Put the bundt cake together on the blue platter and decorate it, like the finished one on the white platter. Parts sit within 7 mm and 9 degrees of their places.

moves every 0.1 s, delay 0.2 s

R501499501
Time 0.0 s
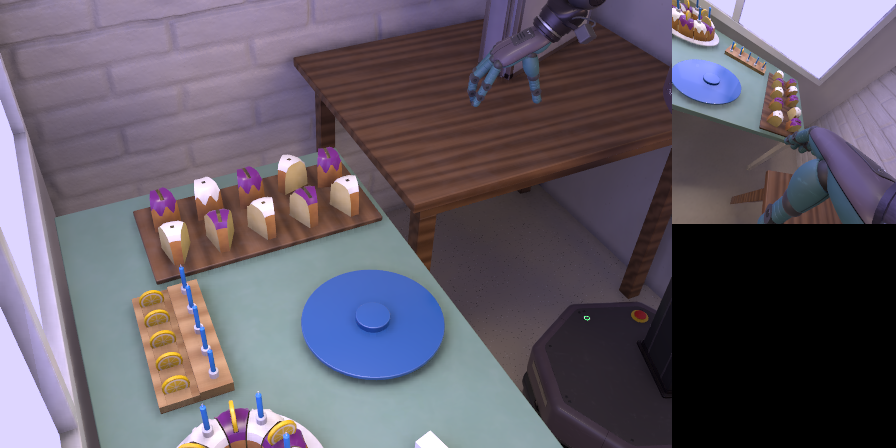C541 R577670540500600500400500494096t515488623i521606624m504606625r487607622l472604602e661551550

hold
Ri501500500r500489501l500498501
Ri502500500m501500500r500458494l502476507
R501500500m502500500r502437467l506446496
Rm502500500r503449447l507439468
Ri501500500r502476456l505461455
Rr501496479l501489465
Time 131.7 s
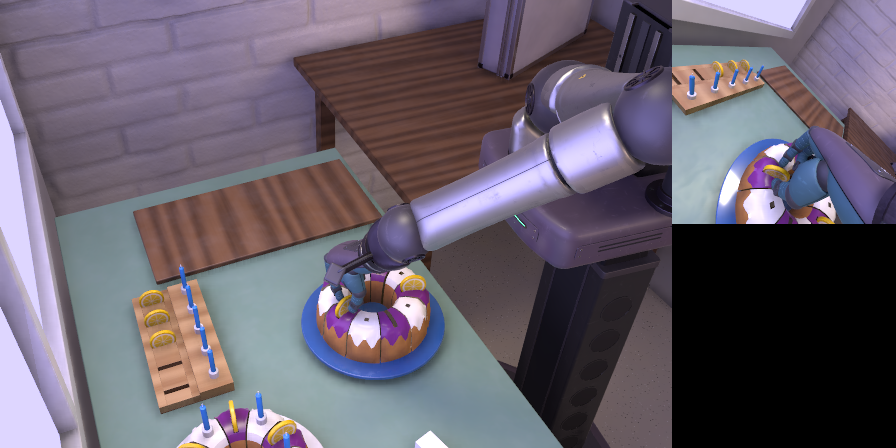C541 R502706444502600498438503579009t515530624i515564626m507544574r491540566l478539559e583595405

R488460501500503500500
R471466500500505500500
R454481499501506500500
R441497499501506500500
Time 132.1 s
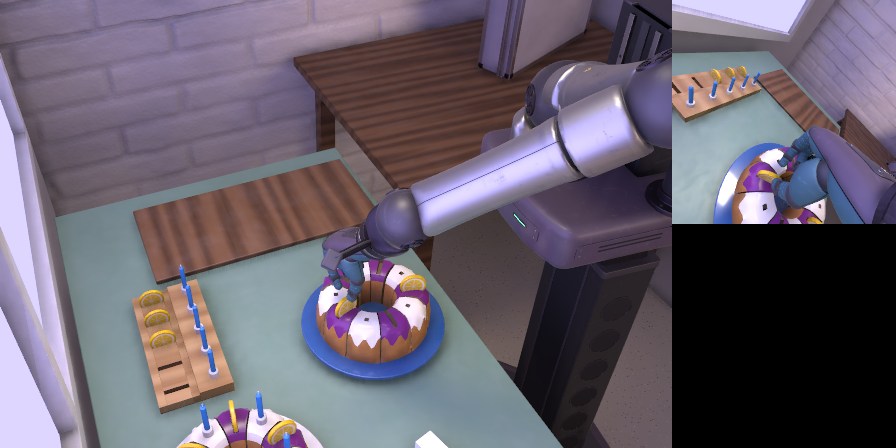C541 R500698444502600498439503579009t515530624i515564626m507544574r491540566l478539559e585591408

R436507499501506500500
R436512499500506501500
R437515499500505501500
R438515499500505501500
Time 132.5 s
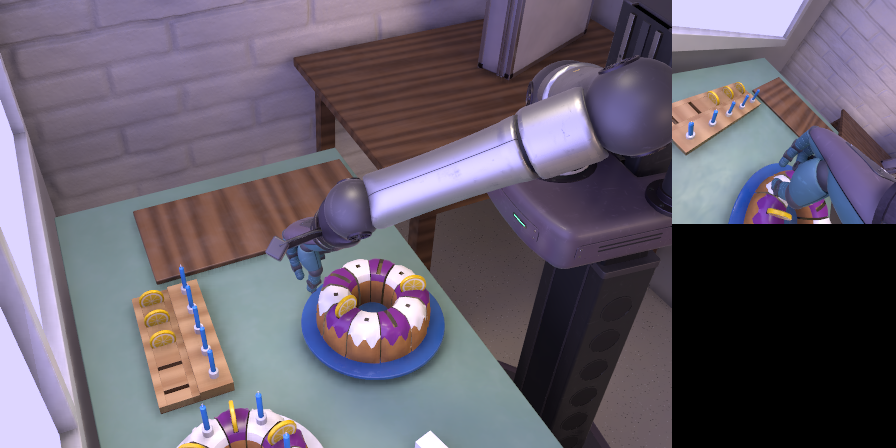C541 R483694443502600499445502584009t515530624i515564626m507544574r491540566l478539559e572595406

R438515499500505501500
R437515499500505501500
R437516499500505501500
R438518499500505501500
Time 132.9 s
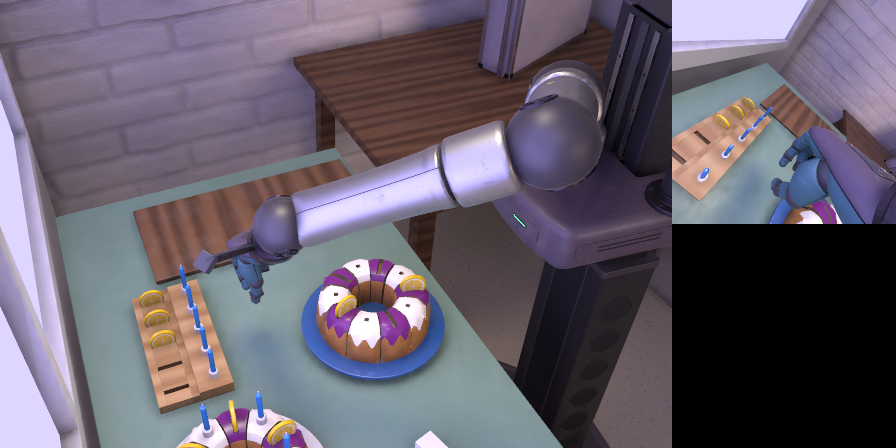C541 R461700442501600499451501587009t515530624i515564626m507544574r491540566l478539559e554606406

R440521499500505501500
R444525499500505501500
R450529499500506501500
R465528499500505501500
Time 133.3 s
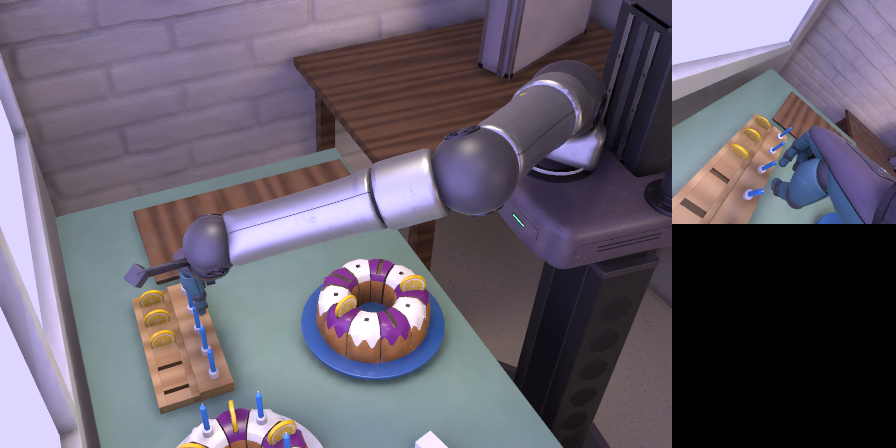C541 R440706441501600500456501590009t515530624i515564626m507544574r491540566l478539559e535619412

R480523500500504501500
R492514500
hold
R500501501499501500500
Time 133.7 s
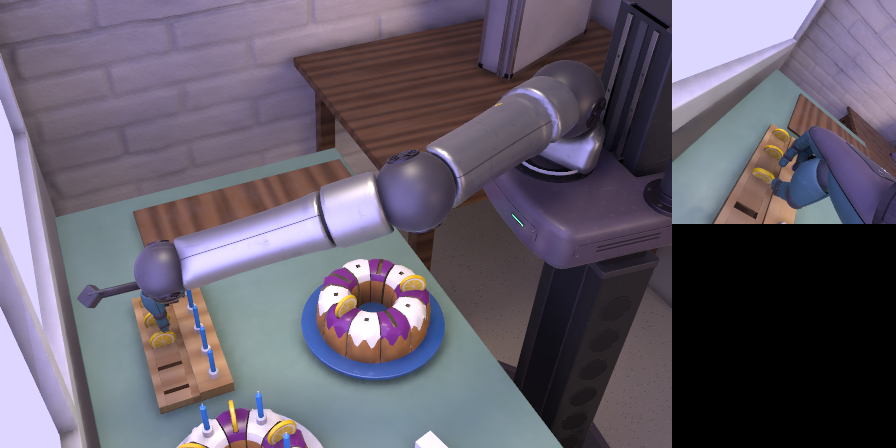C541 R426715441500600500462500592009t515530624i515564626m507544574r491540566l478539559e522633421

hold
hold
hold
R501506500
